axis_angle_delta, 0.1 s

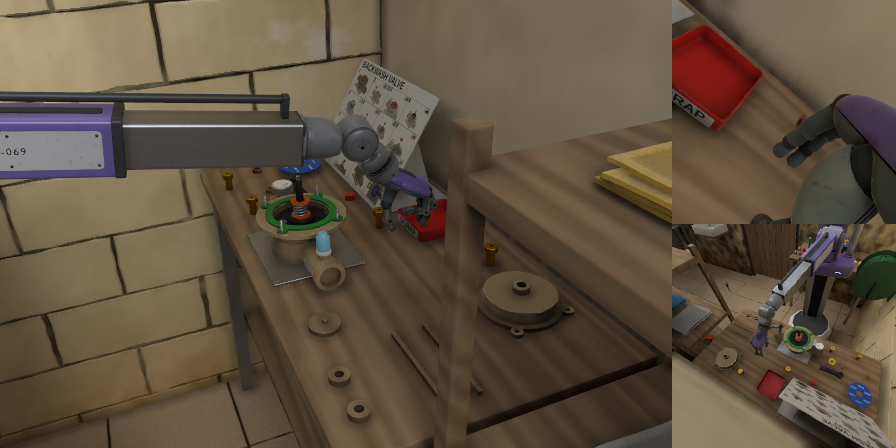R 858 -253 103, 0 0 -100, 98 -22 0, 50, tips 15 15 122, 24 80 123, 7 80 123, -8 32 78, -18 32 70. Base. Camera 170 -1062 694, 47 73 -49, 83 -56 -4

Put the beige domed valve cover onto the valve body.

position: -0.1 0.0 0.0; gripper: 5.0; thumb: 0.0 -0.1 0.0; index: 0.0 0.0 0.0; middle: 0.0 0.0 0.0; ring: 0.0 0.0 0.0; little: 0.0 0.1 0.0
base: 0.1 -0.3 0.0
